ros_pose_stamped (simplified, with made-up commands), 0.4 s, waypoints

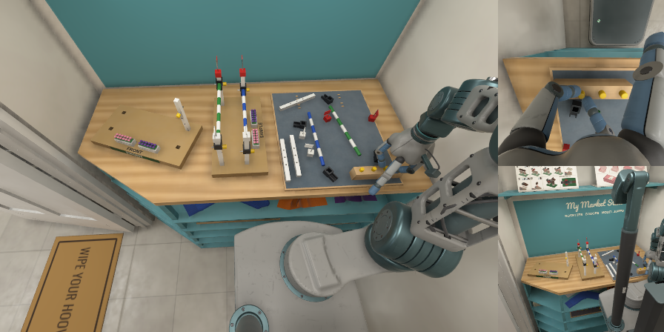R 334 -303 64, 0 0 -100, 70 71 0, 10, tips 0 -13 158, 123 0 139, 0 15 158, -124 0 138. Base. Camera 7 159 673, 50 -3 -87, -5 -100 0
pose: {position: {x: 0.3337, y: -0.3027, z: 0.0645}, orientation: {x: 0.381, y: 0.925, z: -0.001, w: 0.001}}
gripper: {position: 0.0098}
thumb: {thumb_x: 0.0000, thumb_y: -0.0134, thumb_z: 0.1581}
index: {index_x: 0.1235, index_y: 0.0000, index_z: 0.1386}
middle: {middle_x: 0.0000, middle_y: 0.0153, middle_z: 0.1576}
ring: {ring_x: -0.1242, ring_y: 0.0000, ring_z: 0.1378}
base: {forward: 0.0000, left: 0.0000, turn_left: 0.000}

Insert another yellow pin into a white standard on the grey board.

gripper: {position: 0.0000}
thumb: {thumb_x: 0.0000, thumb_y: -0.0100, thumb_z: 0.1564}
index: {index_x: 0.1172, index_y: 0.0000, index_z: 0.1437}
middle: {middle_x: 0.0000, middle_y: 0.0112, middle_z: 0.1559}
ring: {ring_x: -0.1180, ring_y: 0.0000, ring_z: 0.1430}
base: {forward: 0.0005, left: 0.0000, turn_left: 0.000}
